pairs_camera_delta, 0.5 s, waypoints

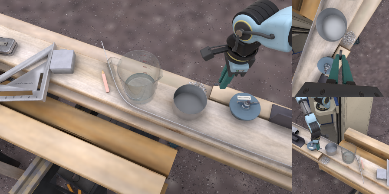R 226 -42 698, 2 45 89, -1 -89 45, 8. Camera 1599, -2 -44 -90

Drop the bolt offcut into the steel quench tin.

position x=-77 y=+38 z=-16 rotation rx=-0.2 ry=+0.0 rz=+0.0 grip=-8
